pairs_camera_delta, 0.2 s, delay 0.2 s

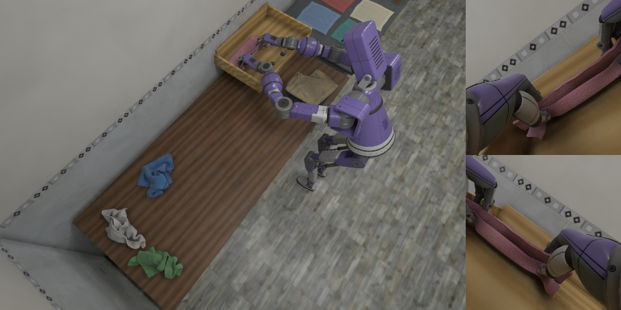R 177 -722 1841, -54 9 83, -72 -56 -41, 3, tips 15 42 125, 21 61 126, 4 59 126, -12 50 120. L 64 -589 1780, -45 -1 89, 60 73 32, 3, tips 16 -38 124, 21 -56 127, 4 -56 125, -13 -53 121. Base. Camera 1583, 2 -41 -91

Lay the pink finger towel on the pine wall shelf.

R: position x=+0 y=+0 z=+1 rotation rx=-0.3 ry=+0.4 rz=-0.2 grip=+12 thumb thumb_x=+0 thumb_y=-15 thumb_z=+0 index index_x=+0 index_y=+8 index_z=-1 middle middle_x=+0 middle_y=+12 middle_z=-1 ring ring_x=+0 ring_y=+18 ring_z=+2 | L: position x=-1 y=+0 z=-1 rotation rx=-0.1 ry=+0.0 rz=-0.1 grip=+12 thumb thumb_x=+0 thumb_y=+11 thumb_z=+0 index index_x=+0 index_y=-13 index_z=-1 middle middle_x=+0 middle_y=-13 middle_z=+0 ring ring_x=+0 ring_y=-18 ring_z=+1 | base forward=+0 left=+0 turn_left=+0.0
